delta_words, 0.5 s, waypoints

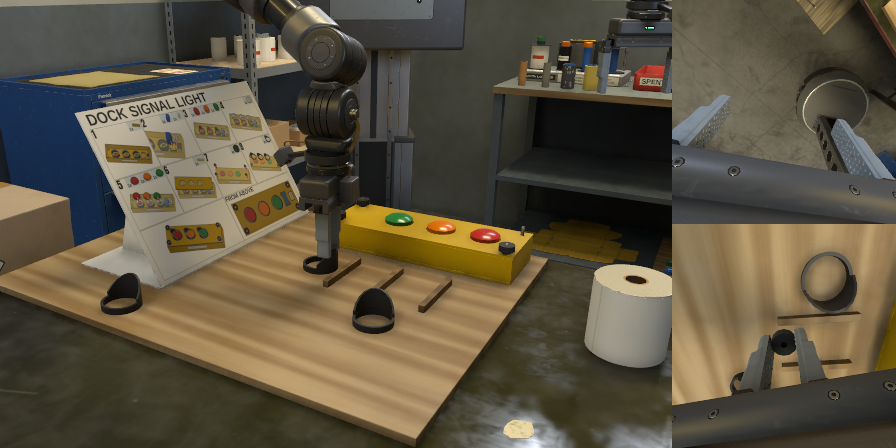R -12 378 930, 0 100 0, 37 0 93, 24. L 558 175 1219, 0 100 0, -100 0 -1, 110. Base. Camera 458, 0 34 94, 100 0 0

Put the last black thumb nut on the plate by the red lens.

R right 51 up 26 away 25 ccw 48 close 8 L right 0 B500500500
